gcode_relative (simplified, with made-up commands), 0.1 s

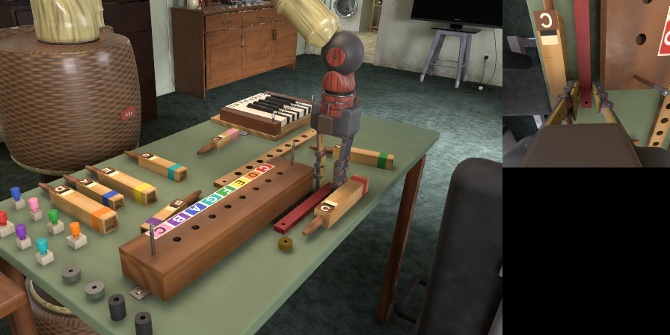R 796 -106 26, 1 -1 -100, -96 27 -1, 28. Base. Camera 925 -950 468, -31 84 -44, 93 36 3

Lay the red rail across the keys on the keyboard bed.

G91 G1 X-0.8 Y0.7 Z-0.3 A0.0 B0.2 C0.0 S15.6
